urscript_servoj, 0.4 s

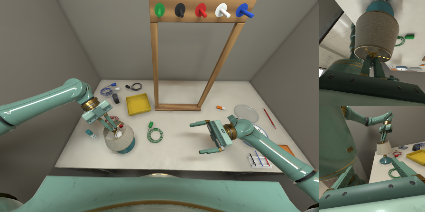R joints 2 50 -25 104 -72 85 -123, 289 -158 220, -16 98 -8, 99 16 -3, 110. L joints 54 61 -67 105 140 -99 -61, 331 227 214, -40 -51 -76, 79 -61 -1, 11. Torso joints 422. Base. Camera 114 2 671, 61 1 -80, 2 -100 0
servoj([0.0404, 0.8696, -0.4419, 1.8089, -1.2557, 1.4862, -2.1436]) # right
rq_move(0) # right
servoj([0.9405, 1.0685, -1.1710, 1.8397, 2.4432, -1.7206, -1.0637]) # left
rq_move(229) # left
set_torso([0.422])
set_base([0.000, 0.000, 0.0000])

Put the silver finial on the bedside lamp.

servoj([0.0437, 0.8678, -0.4436, 1.8067, -1.2568, 1.4867, -2.1418]) # right
servoj([0.9324, 1.0608, -1.1712, 1.8200, 2.4365, -1.7199, -1.0795]) # left
rq_move(238) # left
